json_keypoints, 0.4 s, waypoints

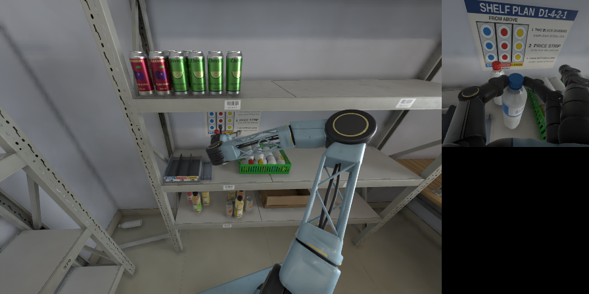R 801 -55 1184, 89 -38 -23, -39 -92 1, 22, tips 0 -23 175, 30 95 176, 0 22 177, -30 100 174. Base. Head -15 34. Camera 26 180 1651, 80 -22 -56, -27 -96 0
{"arm": {"points": [694.1, -8.4, 1211.2, 809.7, -35.2, 1183.6, 793.2, -73.9, 1184.2], "thumb": [0.0, -23.3, 174.6], "index": [30.3, 95.0, 176.4], "middle": [0.0, 22.1, 177.0], "ring": [-30.3, 99.6, 174.4]}, "base": [0.0, 0.0, 0.000], "head": [-0.270, 0.595]}

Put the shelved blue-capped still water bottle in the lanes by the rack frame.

{"arm": {"points": [670.0, -20.4, 1236.9, 788.0, -27.7, 1212.2, 783.2, -54.7, 1212.2], "thumb": [0.0, 5.0, 162.0], "index": [30.3, 94.2, 176.8], "middle": [0.0, -21.9, 153.0], "ring": [-30.3, 95.9, 175.7]}}
